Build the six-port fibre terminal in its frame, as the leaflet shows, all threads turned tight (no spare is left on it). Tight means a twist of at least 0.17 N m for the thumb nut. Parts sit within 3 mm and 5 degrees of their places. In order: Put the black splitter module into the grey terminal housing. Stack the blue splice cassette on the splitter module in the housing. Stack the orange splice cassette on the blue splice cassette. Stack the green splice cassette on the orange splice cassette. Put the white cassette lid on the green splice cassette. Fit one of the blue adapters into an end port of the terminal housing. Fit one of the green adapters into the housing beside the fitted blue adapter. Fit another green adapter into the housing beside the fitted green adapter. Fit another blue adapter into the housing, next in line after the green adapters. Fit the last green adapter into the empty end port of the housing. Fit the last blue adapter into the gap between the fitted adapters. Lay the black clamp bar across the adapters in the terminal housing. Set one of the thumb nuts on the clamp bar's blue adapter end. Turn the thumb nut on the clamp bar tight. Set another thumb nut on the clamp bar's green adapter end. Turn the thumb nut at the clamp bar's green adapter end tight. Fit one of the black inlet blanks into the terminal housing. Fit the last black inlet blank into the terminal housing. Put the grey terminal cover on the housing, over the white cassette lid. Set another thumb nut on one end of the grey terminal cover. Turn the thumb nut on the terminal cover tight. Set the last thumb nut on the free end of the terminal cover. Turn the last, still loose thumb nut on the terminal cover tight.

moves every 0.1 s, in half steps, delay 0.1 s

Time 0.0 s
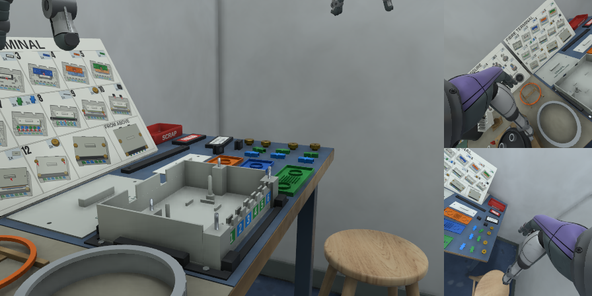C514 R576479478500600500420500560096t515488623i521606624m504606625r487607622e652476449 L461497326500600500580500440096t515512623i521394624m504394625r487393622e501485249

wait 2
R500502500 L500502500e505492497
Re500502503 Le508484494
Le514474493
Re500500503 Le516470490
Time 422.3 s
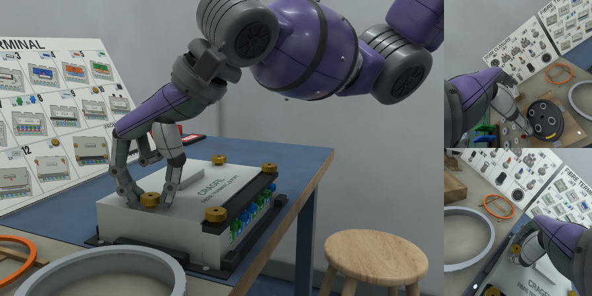C514 R477542360500600501402500519027t516526624i524568625m506567625r490542558e561505401 L446497287500600500591500458096t515512623i521394624m504394625r487393622e511440215

R500498500498384499500r500499505
R500500500498388499500r500500504
R497498503496392499500
R499498502496396499500m500501500
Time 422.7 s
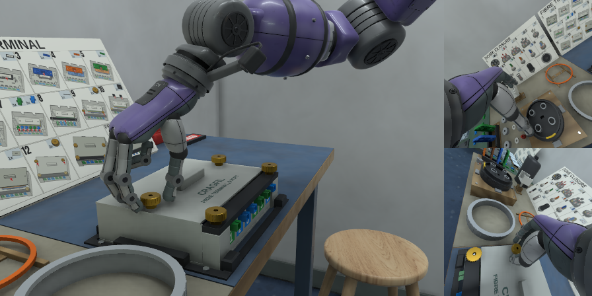C514 R477542360500600502419501441028t515525625i524568625m506568626r490540565e556492417 L446497287500600500591500458096t515512623i521394624m504394625r487393622e511440215

R499498502497396500500t500501500i500499500m500499500
R498498499498390499500t500506500i500495500m500494500
R500498497498386499500i500495500
R500496497498396499500t499505500i500494500m500494500
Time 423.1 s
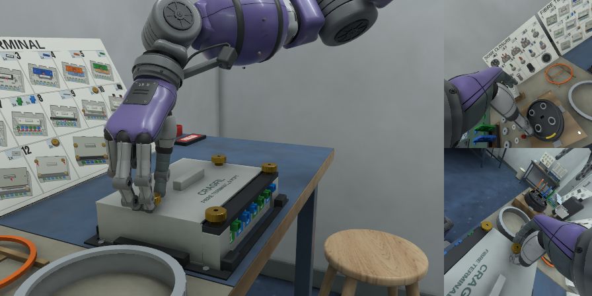C514 R477542360499600501479501402025t516527625i524566626m506566626r490540566e545484415 L446497287500600500591500458096t515512623i521394624m504394625r487393622e511440215

R501498498498420499500t499505500i500499500m500499500
Rt500505500
R500500500501504498500t500503499i499496499m500496498
R500500500501550498500t501508497i499493498m500493497r500501498
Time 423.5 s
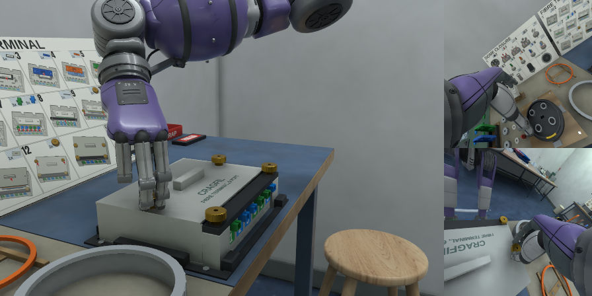C514 R477542360499600500534500406017t515531625i524564626m506563626r490540566e533480404 L446497287500600500591500458096t515512623i521394624m504394625r487393622e511440215

R500500500500588500500t501512496i499492498m500491497r500500497
R502500501500608500500t502513496r500500497e581526572
R502500501499614502500r500500497
R502500501499610502500r500500497e573530537
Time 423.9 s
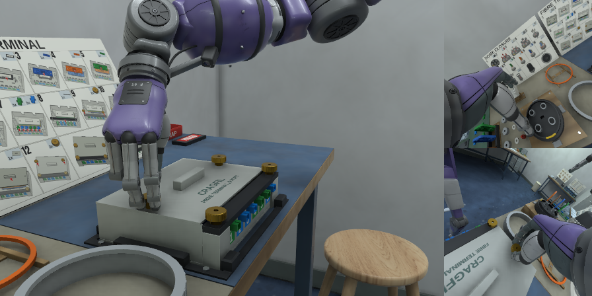C514 R477542360500600501483501401015t515532624i524562625m506561626r490540563e543484414 L446497287500600500591500458096t515512623i521394624m504394625r487393622e512440215

R501500498499610502500r500500497
R501500498499608502500
R501500498499614502500r500501497
R498500499500614503500
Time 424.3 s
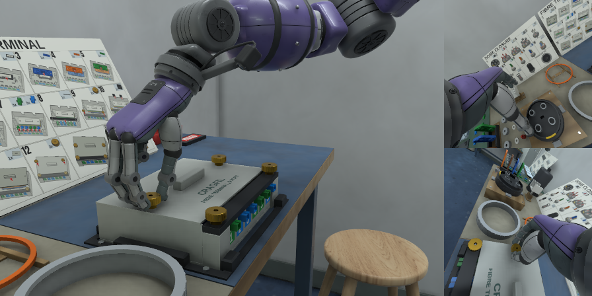C514 R477542360501600501420501440014t515532624i524562626m506561626r490540559e556491418 L446497287500600500591500458096t515512623i521394624m504394625r487393622e512440215

R498500499500616503500
R498500499502616501500r500501498
R498500499502620501500
R498498499502610501500t501508498i499497499m500496498r500501500
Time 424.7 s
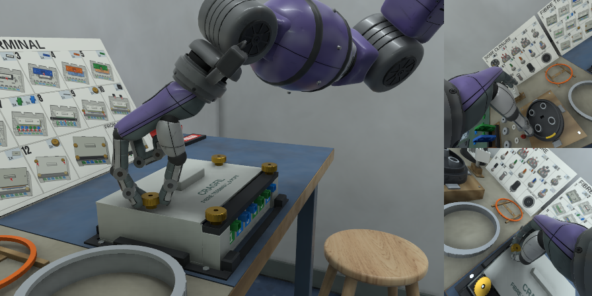C514 R477542360500600499401501516014t515532624i524561625m506560626r490542557e560504403 L447497287500600500591500458096t515512623i521394624m504394625r487393622e511440215

R500498500502590501500t500502500i500499500m500499500r500499501e471516412
R500498500502554501500t500499500i500501500m500501500
R500500500503510500500t501499500i500502500m500501500
R500500500501466498500t501499500i500503500m500502500
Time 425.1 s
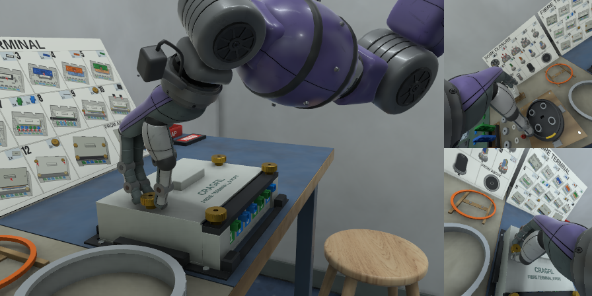C514 R477542360500600499428500570017t514530625i525562626m506561626r490541557e556508386 L446497287500600500591500458096t515512623i521394624m504394625r487393622e511440215

R499500502500422500500t501498500i500503500m500503500
R499500502500396500500t500495500i500505500m500507500r500500503e526474604
R500500500500386500500m500506499r500499505
R500498500498384499500t500498500i499502500m500503500r500499506
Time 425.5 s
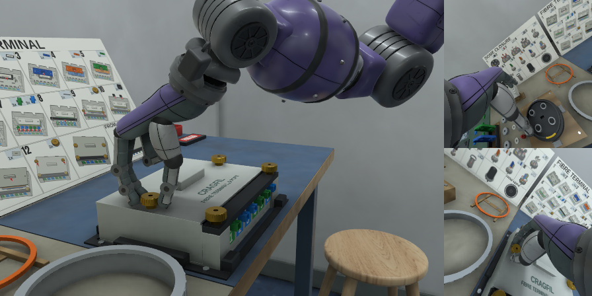C514 R477542360500600501405500532024t515527625i525566626m506566626r490541558e559506398 L446497287500600500591500458096t515512623i521394624m504394625r487393622e512440215

R500500500497384500500r500499505
R499498502497384500500t500501500m500499500r500500504
R502500501496390499500
R499498502496394499500
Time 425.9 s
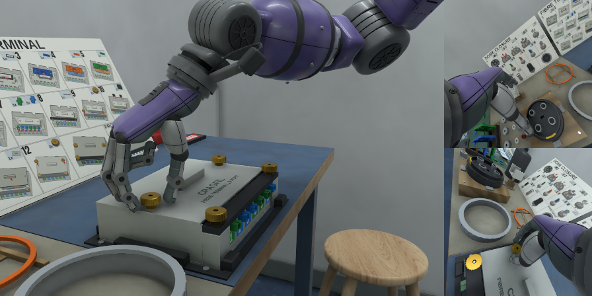C514 R477542360500600502412501453029t515525625i524568626m506569626r490540565e558494416 L446497287500600500591500458096t515512623i521394624m504394625r487393622e512440215

R497498503497394500500e438444506
R496496499498392499500t500503500i500497500m500497500
R497496500498392499500t500506500i500494500m500494500
R500498497498386499500t500506500i500494500
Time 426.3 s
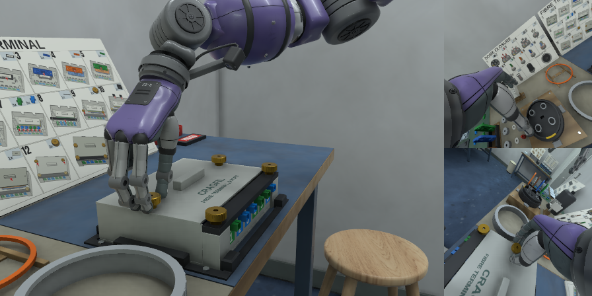C514 R477542360500600501466501406026t515526625i524567626m506567626r490540566e546483418 L446497287500600500591500458096t515512623i521394624m504394625r487393622e511440215

R500498497498404499500t500505500m500494500
R501498498498428499500t500505499i500499499m500500499
R501498498500460500500i500497499m500498499
Rt501509497i499495499m500496498r500500498
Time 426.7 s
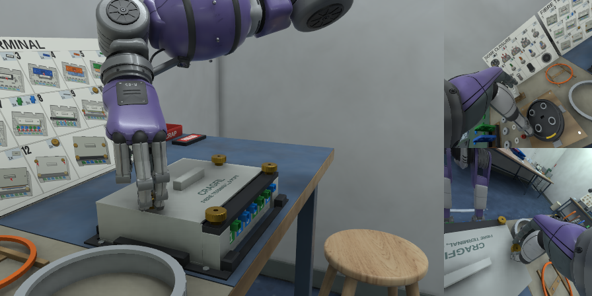C514 R477542360500600500532500405017t515531625i524563626m506562626r490540566e533479405 L446497287500600500591500458096t515512623i521394624m504394625r487393622e511440215

Rt501512496i499493498m500493497r500500497
Rr500500497
R500498500501502498500i499494498r500500497
R500498500500514500500t501512496r500500497
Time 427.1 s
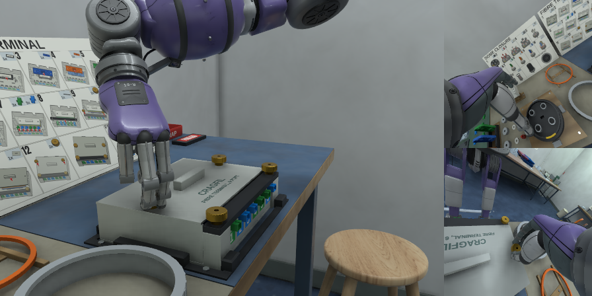C514 R477542360499600500539500408015t515532624i524562625m506562625r490540563e531478403 L446497287500600500591500458096t515512623i521394624m504394625r487393622e511440215

R500500500500534500500r500500497
R500500500500566500500t500510497i499495499m500495499r500501497e548516555
R499500502500596500500t500509498r500501497
R502500501499608502500
